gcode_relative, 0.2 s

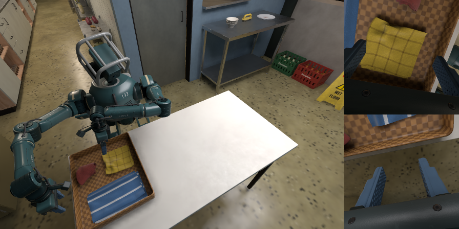R 586 -293 974, -1 0 -100, 98 18 -1, 50. L 357 -116 988, 5 -25 -97, -98 -19 0, 100. Base. Camera 931 105 1700, -66 20 -72, 32 95 -4

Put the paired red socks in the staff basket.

T2 G91 G1 X-4.3 Y42.4 Z13.5 A2.5 B0.5 C0.0 S99.7
